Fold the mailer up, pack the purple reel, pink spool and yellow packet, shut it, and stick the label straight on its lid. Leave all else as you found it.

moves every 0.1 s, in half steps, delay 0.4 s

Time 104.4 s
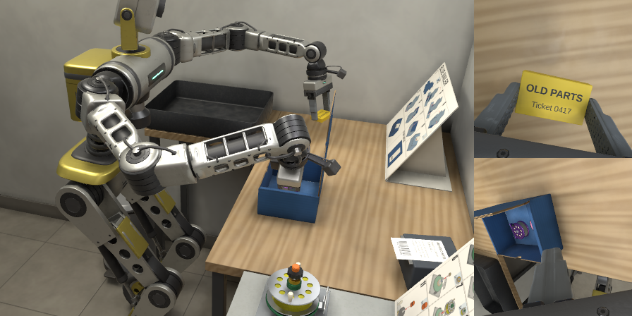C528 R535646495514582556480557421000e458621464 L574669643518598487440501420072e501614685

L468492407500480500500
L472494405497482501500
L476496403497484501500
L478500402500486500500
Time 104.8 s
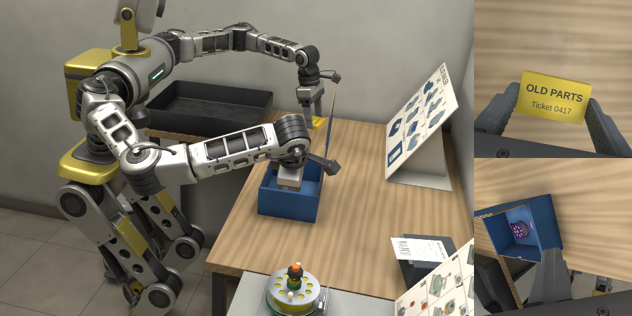C528 R535646495514582556480557421000e458621464 L566667623520598490453501412072e505613681

L484500401500486500500e536496423
L488500401498488499500e530494417
L490502402498490499500e525498414
L493506401500494500500e519502408
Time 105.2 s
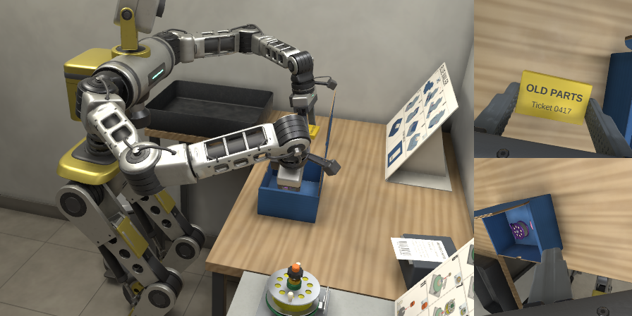C528 R535646495514582556480557421000e458621464 L560666605521598492464500407072e513613669

L495508401e513502407
L497508406
L499508417498500499500
L500504451
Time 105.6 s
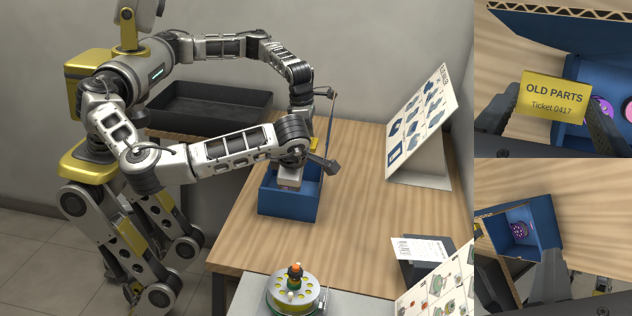C528 R535646495514582556480557421000e458621464 L556666580521598494474500403072e519612651

L501500484
hold
hold
L500538500
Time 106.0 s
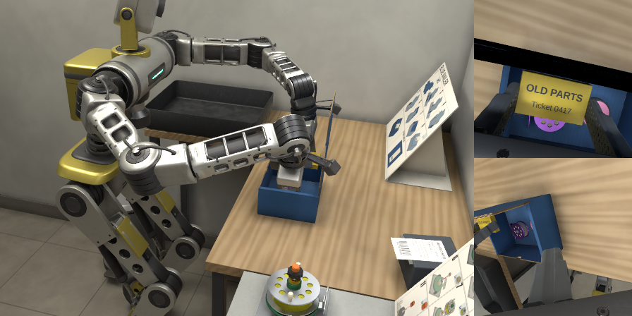C528 R535646495514582556480557421000e458621464 L555668560521598495475500403072e521613631

L500576500
L500588500
L500578500e496534495
L499562502e498522492
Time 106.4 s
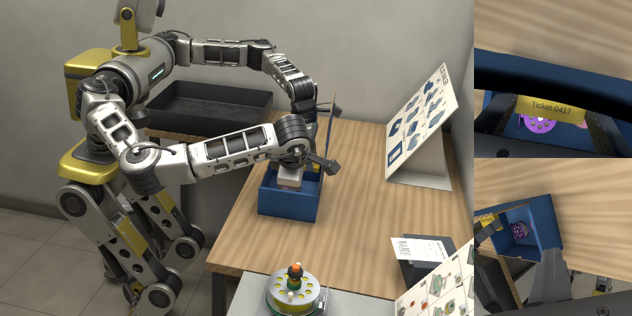C528 R535646495514582556480557421000e458621464 L555668557522597494475500403072e521613629

L500544500500500500514e497520493
L500524500
hold
hold
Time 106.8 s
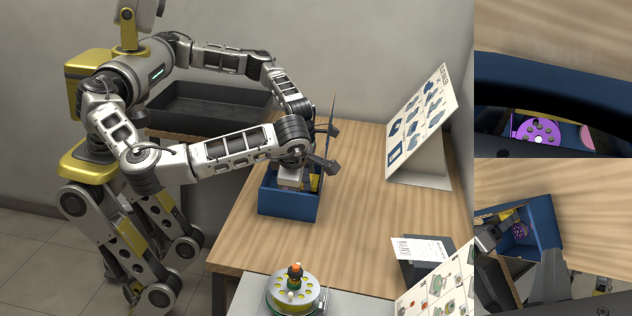C528 R535646495514582556480557421000e458621464 L555685557521598494475500403072e520622628

L497492501
L492456502
L486418503
L483400504
